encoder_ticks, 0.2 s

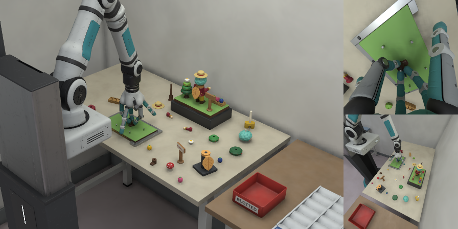R joints -15 33 125 1 23 -78, 460 106 40, -1 0 -100, -4 100 0, 14, tips 0 -14 146, 100 -33 140, 9 12 147, -9 12 147, -100 -33 140. Torso joints 710. Base. Camera -803 -1252 1176, 64 57 -51, 67 -74 2
1883,2422,3468,2054,2306,1159,14,0,-14,146,100,-33,140,9,12,147,-9,12,147,-100,-33,140,710,0,0,2048

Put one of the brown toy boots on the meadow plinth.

1883,2422,3468,2054,2305,1159,0,0,-10,144,100,-32,140,6,8,145,-6,8,145,-100,-32,140,710,0,0,2048
